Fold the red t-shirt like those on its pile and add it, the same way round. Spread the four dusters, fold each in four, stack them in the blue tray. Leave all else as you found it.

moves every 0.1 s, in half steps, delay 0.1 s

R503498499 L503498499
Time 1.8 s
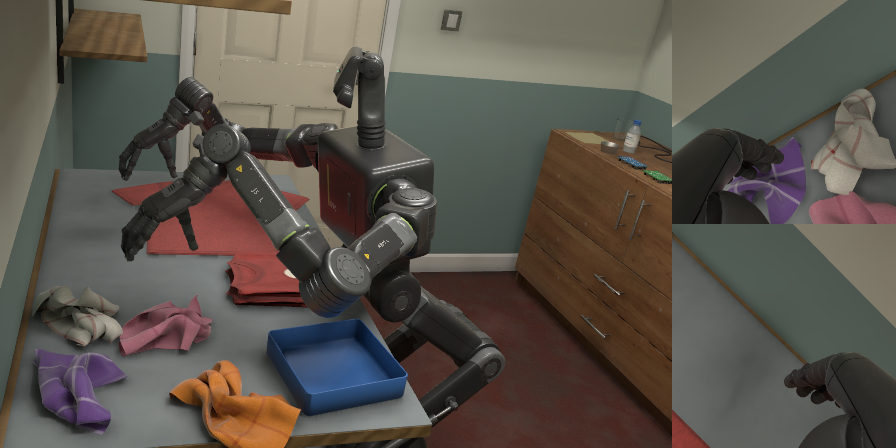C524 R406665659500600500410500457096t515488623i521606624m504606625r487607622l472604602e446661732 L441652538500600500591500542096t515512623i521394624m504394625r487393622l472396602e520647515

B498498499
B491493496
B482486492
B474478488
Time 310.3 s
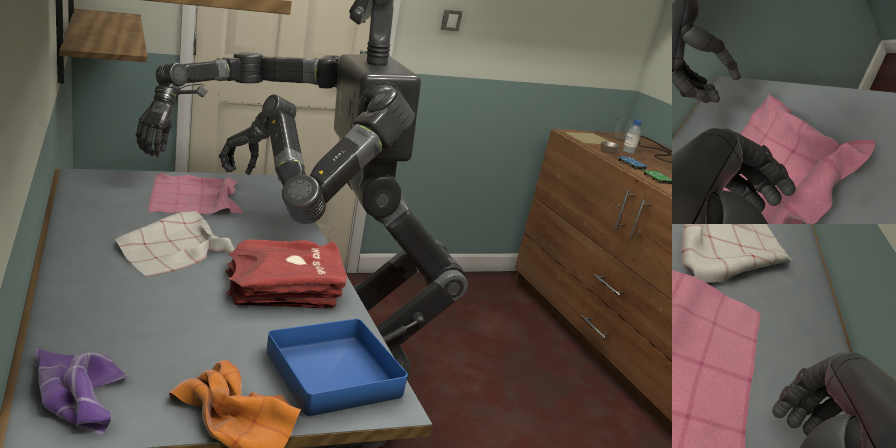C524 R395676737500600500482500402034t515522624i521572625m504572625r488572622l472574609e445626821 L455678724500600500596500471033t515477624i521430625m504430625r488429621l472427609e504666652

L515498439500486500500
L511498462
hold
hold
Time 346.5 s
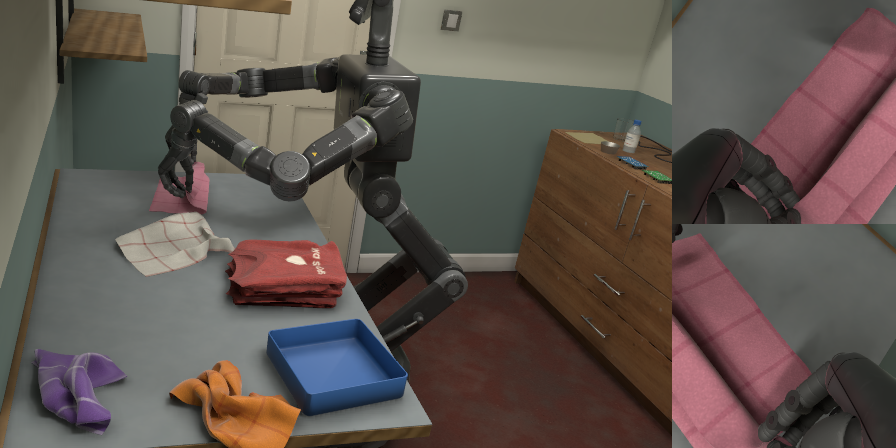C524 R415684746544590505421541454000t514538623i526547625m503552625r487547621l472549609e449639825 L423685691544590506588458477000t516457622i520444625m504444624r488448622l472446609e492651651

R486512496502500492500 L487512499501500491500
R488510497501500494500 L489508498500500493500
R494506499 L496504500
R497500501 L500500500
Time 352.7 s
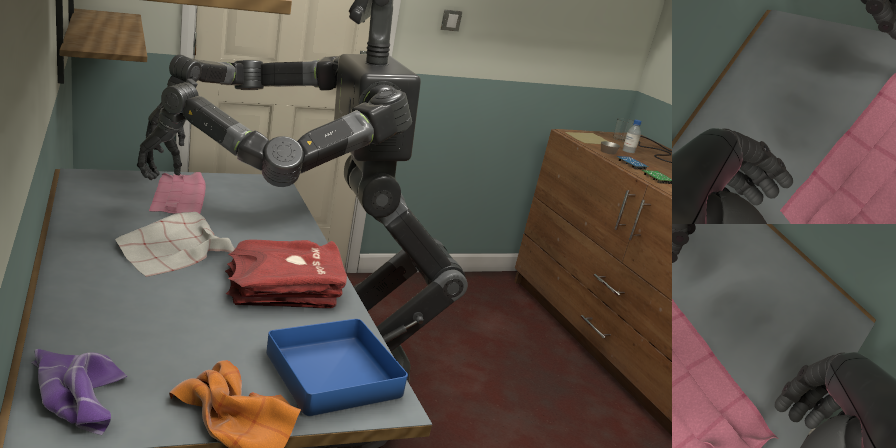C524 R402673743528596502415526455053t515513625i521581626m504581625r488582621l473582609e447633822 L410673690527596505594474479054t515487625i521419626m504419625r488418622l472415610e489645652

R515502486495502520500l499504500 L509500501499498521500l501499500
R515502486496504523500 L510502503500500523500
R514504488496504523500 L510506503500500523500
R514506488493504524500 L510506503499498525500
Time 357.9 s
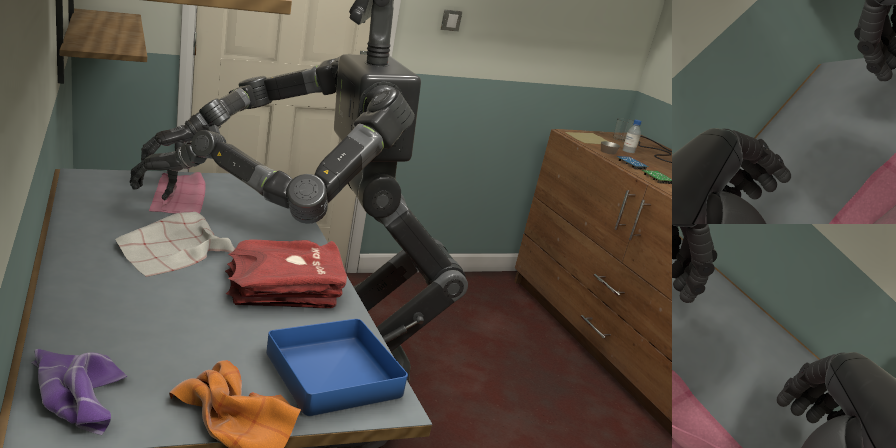C524 R396688735474596489412472461060t515509625i521584626m504584625r488585621l472587609e452647826 L400687691473596505595528483060t515491624i521416626m504416625r488415622l473413609e504662648

L503470490
L508472482
L510476478
L512482479
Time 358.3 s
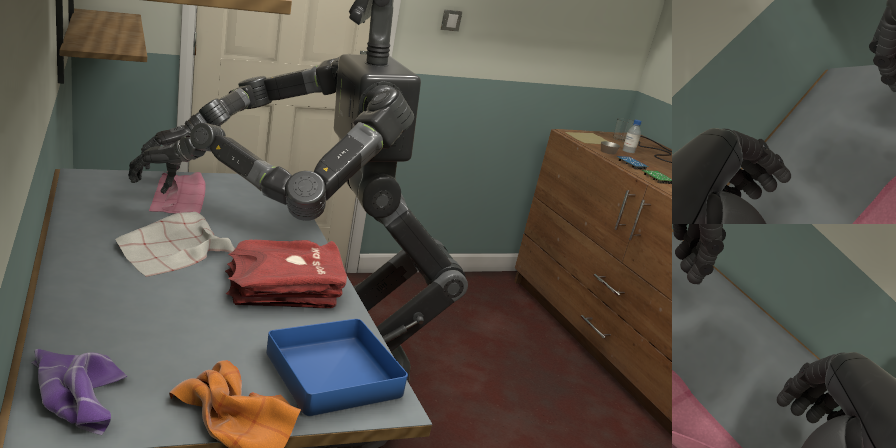C524 R396688735474596489412472461060t515509625i521584626m504584625r488585621l472587609e452647826 L400681689472596505594528483060t515491624i521416626m504416625r488415622l473413609e504660645

L510488487
hold
hold
hold
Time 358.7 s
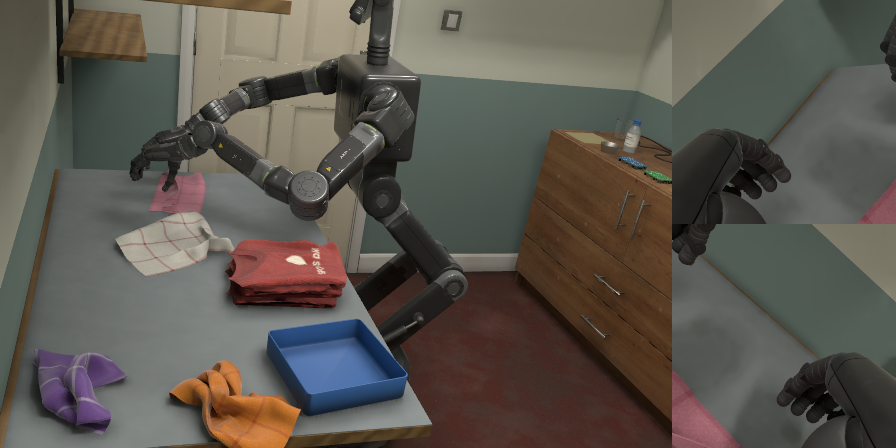C524 R396688735474596489412472461060t515509625i521584626m504584625r488585621l472587609e452647826 L402680687472596505594528483060t515491624i521416626m504416625r488415622l473413609e505660644

hold
R502494501t500502500i500498500m500497500r500497500l500497500 L509500508
R502492501t500508500i500492500m500492500r500492500l500492500 L517502515
R502490501t500501500i500500499m500499500r500495500l500495500 L521506519
R502492501t500507500i500497500m500499500r500495500l500495500 L523506520
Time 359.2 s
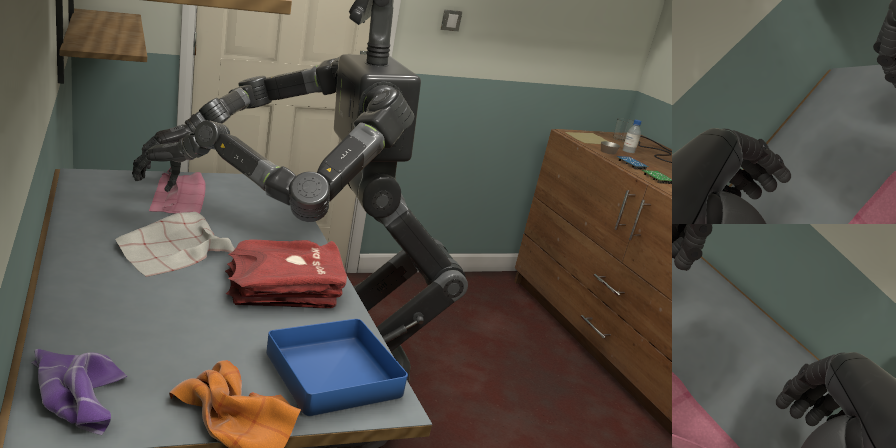C524 R396688735474596489412472461051t515514625i521579625m504579625r488579621l472580609e452646827 L404681689472596505594528483060t515491624i521416626m504416625r488415622l473413609e507661644

R502492501t500501500i500497500m500498500r500498500l500499500 L523506520
R502490501t500504500m500495500r500495500l500496500 L521506519
R502490501t500504500i500495500m500495500 L519508518500502500500
R502490501i500496500m500495500l500497500 L517510515
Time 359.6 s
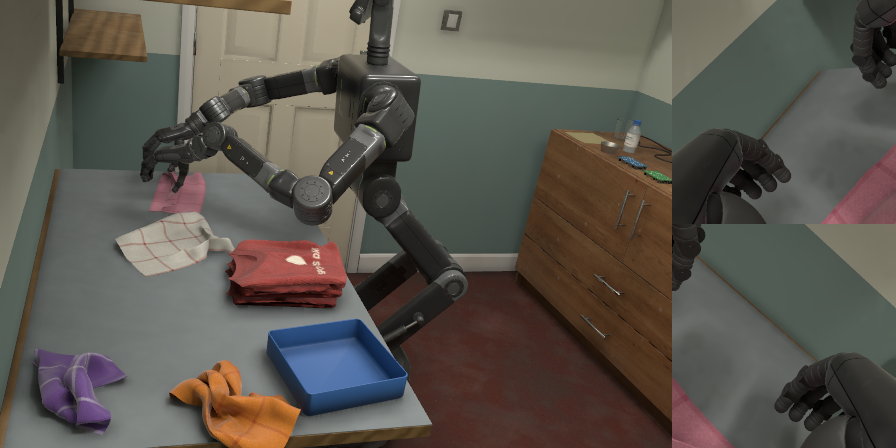C524 R396686735474596489412472461044t515517625i521576626m504577625r488575621l472577609e452646827 L408682693472596505594528483060t515491624i521416626m504416625r488415622l473413609e508663644

R503490502500496500500t500506499i500496500m500498500r500496500l500496500 L514510511
R502490504501492498500t501514497i500492499m500496499r500495500l500495500 L511512509
R502490508501488498500t500501500i500499500m500499500r500501500l500501500e499482518 L509514508
R504490514501486498500i500502500l500502500 L509514508
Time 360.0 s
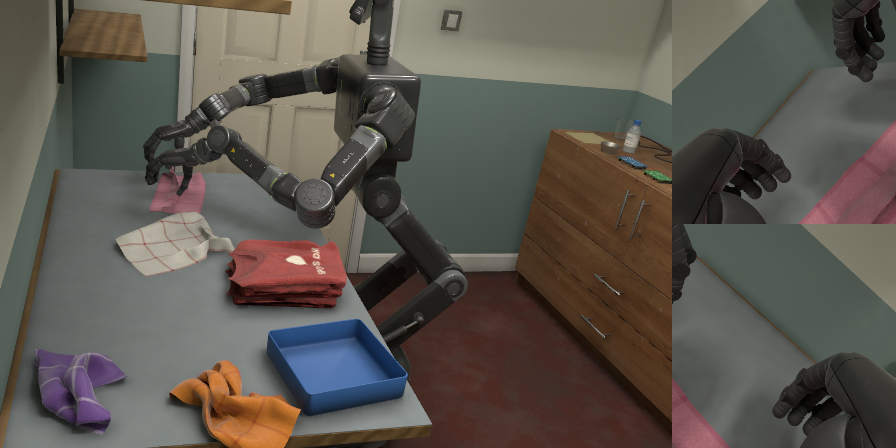C524 R396685736476596488414473457029t516527623i521569625m504573625r488571621l472573609e452644829 L410685694472596505594528482060t515491624i521416626m504416625r488415622l473413609e510665645

R504490516501484498500 L509516505
R506492517501484498500 L509516505
R506490517501482498500 L505516503
R505490515501482498500 L502514504
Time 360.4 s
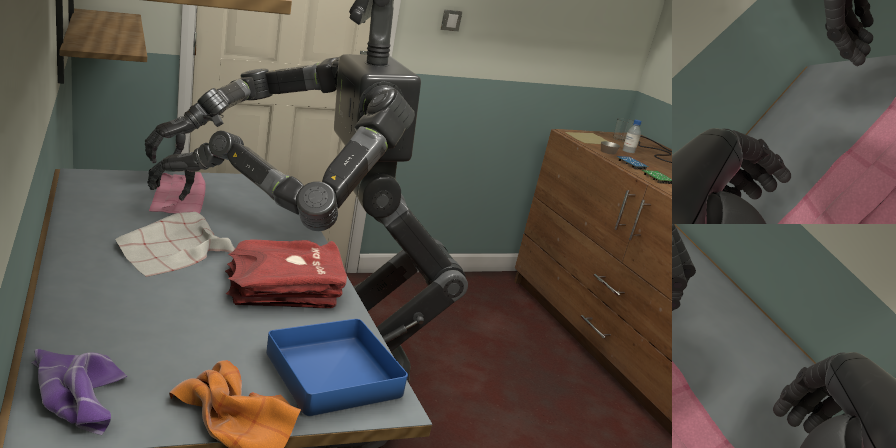C524 R397683739478597486419474447037t515521625i521573625m504573625r488574621l472575609e452641834 L412689695472596505594528482060t515491624i521416626m504416625r488415622l473413609e512667645

R505490512501482498500 L499514502
R507490509501482498500 L496512500
R505490508501482498500 L491508499
R505490508501482498500 L489502498
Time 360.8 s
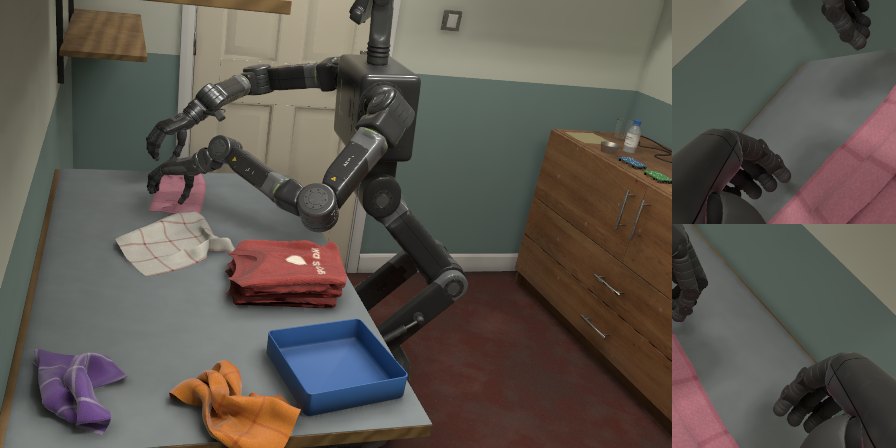C524 R398682741481597485425476438037t515521625i521573625m504573625r488574621l472575609e453638837 L411692695472596505594528482060t515491624i521416626m504416625r488415622l473413609e512667646

R504494509501482498500 L485498498
R503494511501482498500 L483496497
R502494508501482498500 L480496498
R502494508501482498500e499478509 L481494496
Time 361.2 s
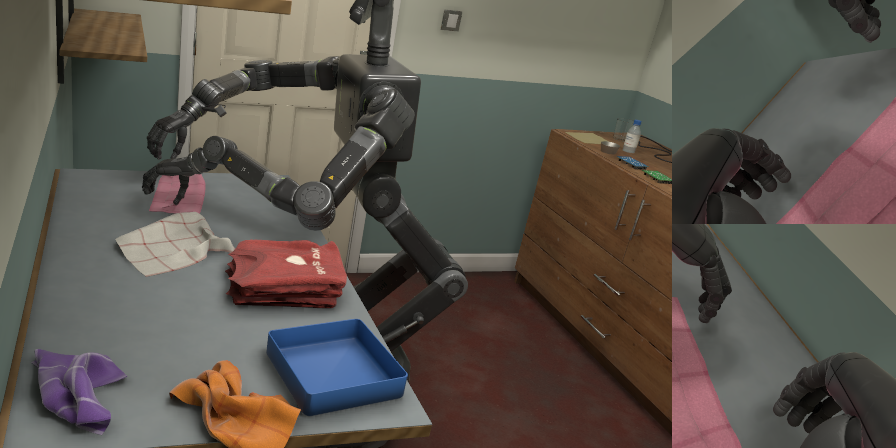C524 R399681743484597483435477428037t515521625i521573625m504573625r488574621l472575609e453634840 L407692695473596505594528482060t515491624i521416626m504416625r488415622l473413609e509667647

R502496508501480498500 L481494496500500500500
R501494510501480498500 L480492495
R504496509501482498500 L479492497
R504496509501482498500 L480490498
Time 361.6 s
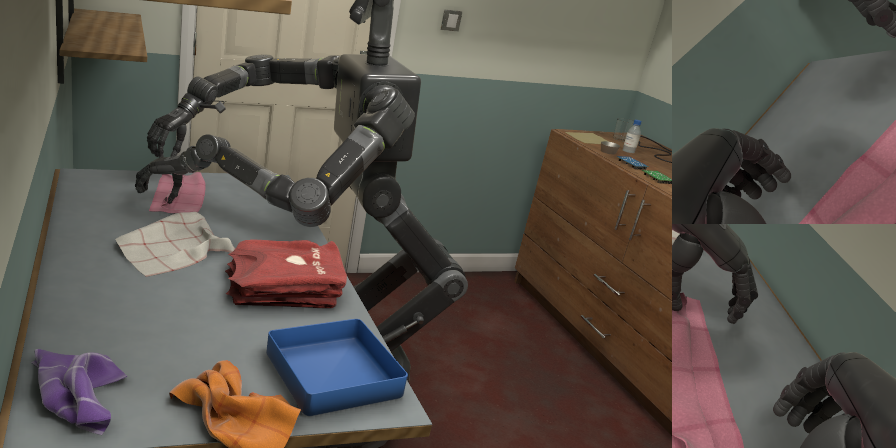C524 R399680744488598482445479419037t515521625i521573625m504573625r488574621l472575609e453631842 L402691694473596505594528482060t515491624i521416626m504416625r488415622l473413609e506665649

R504496509503480499500 L486492501
R502496508502480501500 L488494505
R502496508503482499500 L490496508
R502498508503482499500e498496496 L492498514
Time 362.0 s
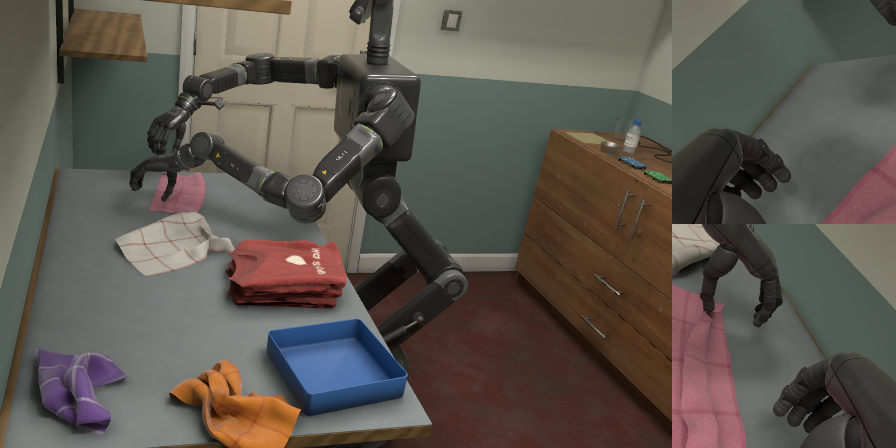C524 R399680746491598482456480412037t515521625i521573625m504573625r488574621l472575609e453630842 L399690695473596505594528482060t515491624i521416626m504416625r488415622l473413609e503664651

R500496507503482499500 L492498518
R500498507501482498500 L492498521
R502498508501482498500 L495498525
R502498508502482501500 L495498527
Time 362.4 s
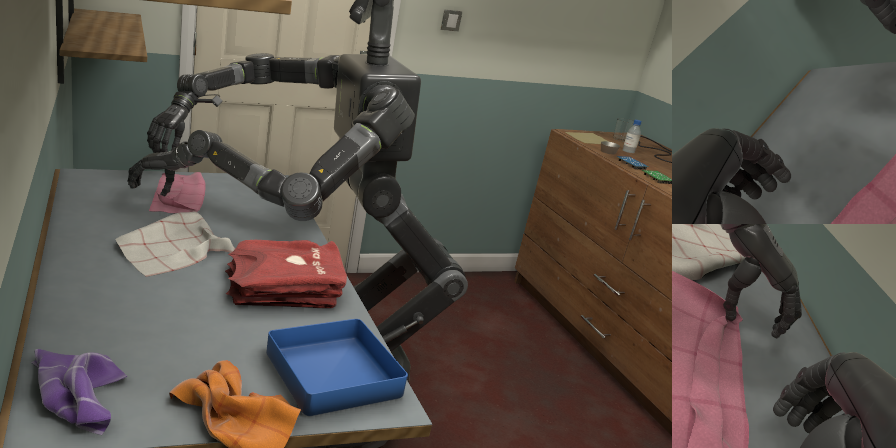C524 R399680748494598483468482407037t515521625i521573625m504573625r488574621l472575609e453630842 L397690699473596505594528482060t515491624i521416626m504416625r488415622l473413609e501665654

R502498508502482501500 L498496531e485498514
R501498510503482499500 L500496532
R501498510503482499500 L500496532
R500496507501484498500 L501498533
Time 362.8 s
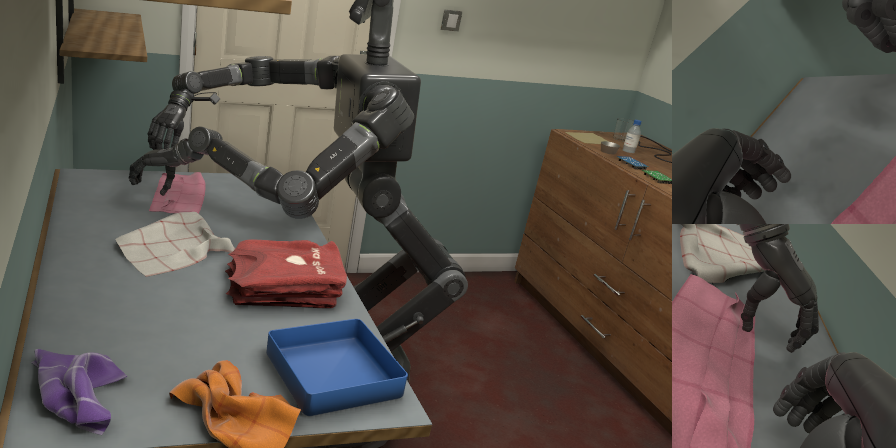C524 R399680750496599483480483404037t515521625i521573625m504573625r488574621l472575609e453632840 L397690706473596505594528482060t515491624i521416626m504416625r488415622l473413609e498665657

R500498507501484498500 L502498532
R500498507502484501500 L502498532
R502498508502484501500 L502498529
R503496506500486500500 L502498524
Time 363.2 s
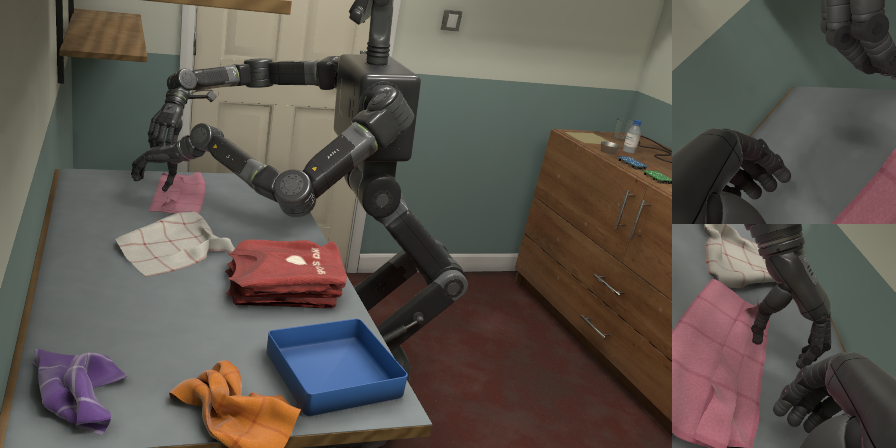C524 R399680752498599484491484402037t515521625i521573625m504573625r488574621l472575609e452633839 L397690712473596505594528482060t515491624i521416626m504416625r488415622l473413609e496666661

R501496505501486498500 L503498523
R501498505503486499500e494494487 L502498520
R502498504502486501500 L502494515
R502498504502488501500 L502490513
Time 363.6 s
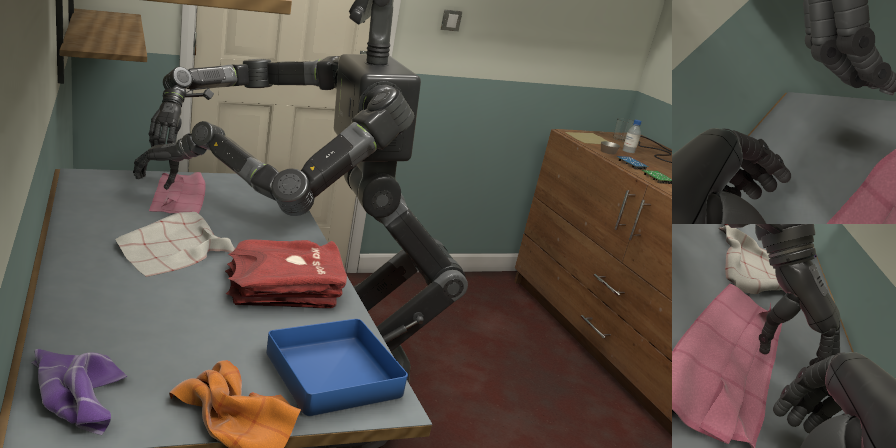C524 R399680753500599484501484401037t515521625i521573625m504573625r488574621l472575609e451633837 L397690716473596505594528482060t515491624i521416626m504416625r488415622l473413609e495666664

L502490508
R503496499 L502494504
hold
hold
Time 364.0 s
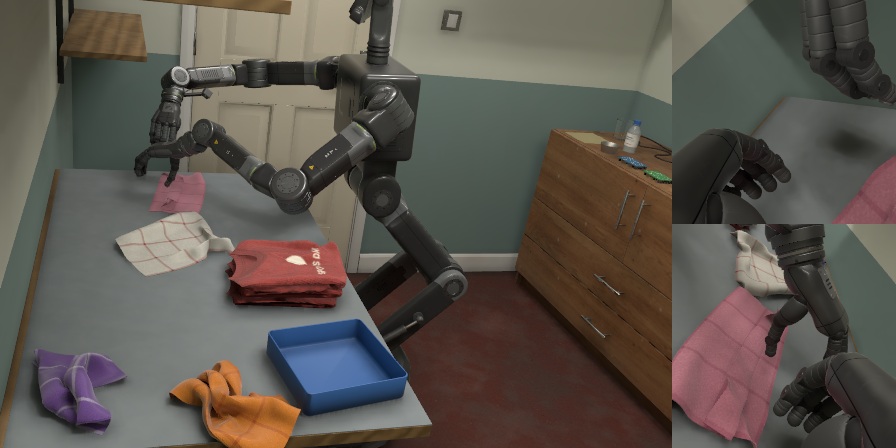C524 R399680753500599485504485401037t515521625i521573625m504573625r488574621l472575609e451633836 L397689718473596505594528482060t515491624i521416626m504416625r488415622l473413609e495666664

hold
hold
hold
L502498497
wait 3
R502498501502496501500 L502490504
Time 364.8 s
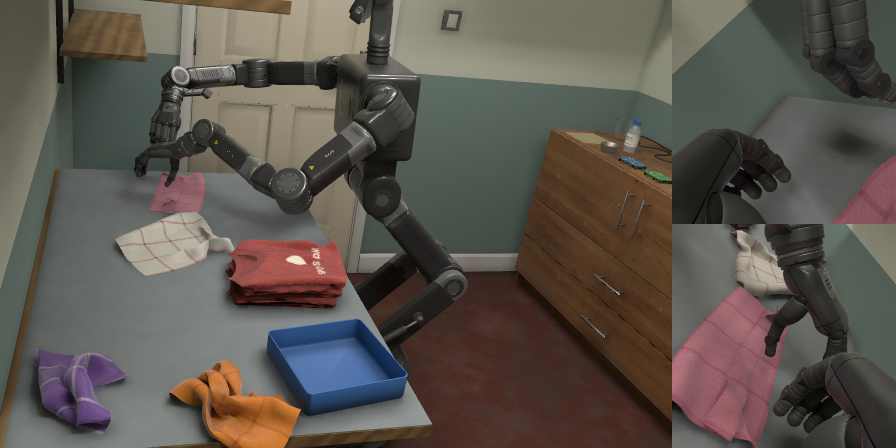C524 R399680753500599485504485401037t515521625i521573625m504573625r488574621l472575609e451633836 L397689717473596505594528482060t515491624i521416626m504416625r488415622l473413609e495666664

R503498502502490501500 L502484508
R503498502502490501500 L501478510
R503498502500490500500 L502480508
L503486506
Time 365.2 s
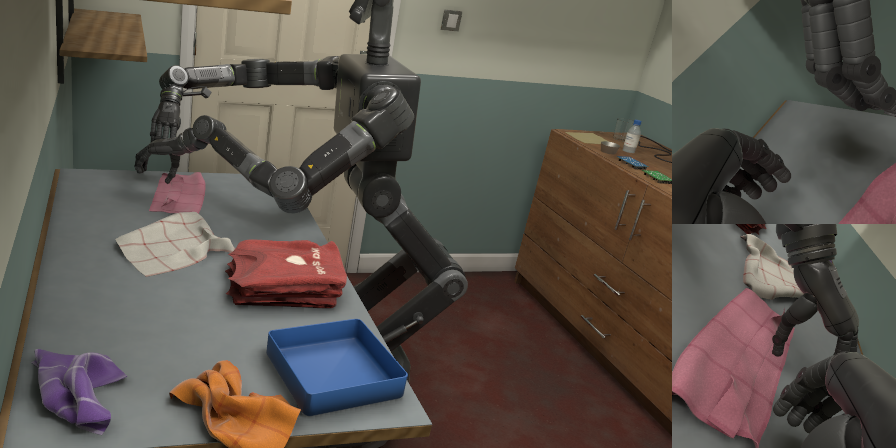C524 R399680754501599486510486402037t515521625i521573625m504573625r488574621l472575609e451633835 L397686719473596505594528482060t515491624i521416626m504416625r488415622l473413609e494665665

hold
hold
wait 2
R507498492500508500500t500497500i500502500m500502500r500502500l500502500 L507488488
R511498486500516500500t500492500i500508500m500508500r500507500l501507500 L513478478
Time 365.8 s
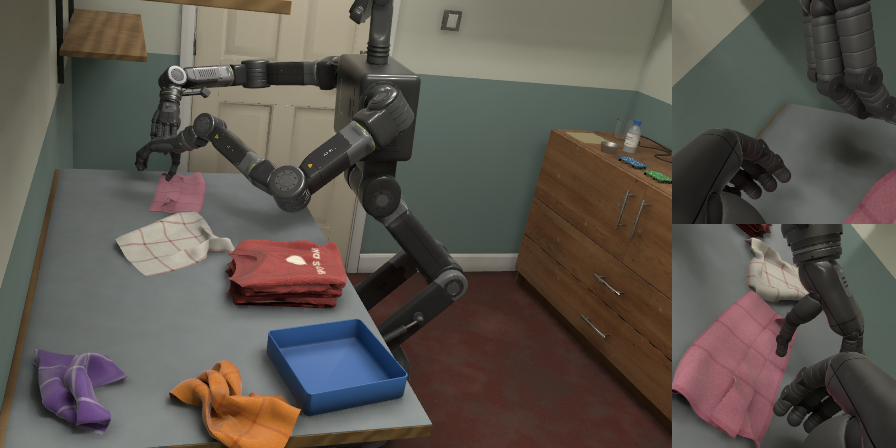C524 R399680754501599485510485402037t515521625i521573625m504573625r488574621l472575609e451633835 L397685720473596505594528482060t515491624i521416626m504416625r488415622l473413609e494665665

R514498480498522499500t500489500i500511500m500511500r500510500l501509500 L518472469
R517498480496524500500i500508500 L521474468
R516500481496526500500i500504500l500505500 L521482468
R513500482497528501500r500502500 L519490467
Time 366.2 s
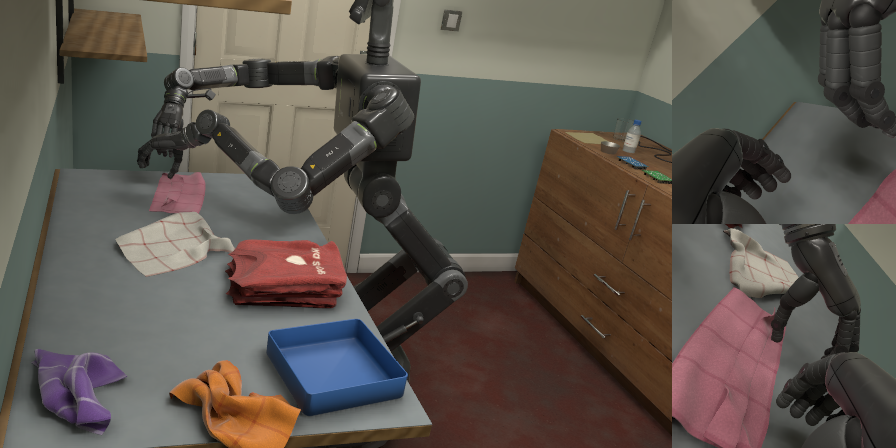C524 R401680750499599484495484401058t515511625i521584625m504584625r488584622l473585609e452633839 L400681714472596505594528482060t515491624i521416626m504416625r488415622l473413609e496664659

R511498481496530502500e504486516 L519496467
R514498480496532502500 L519500467
R515498483496534502500 L519500467
R515498483495534501500 L518498469
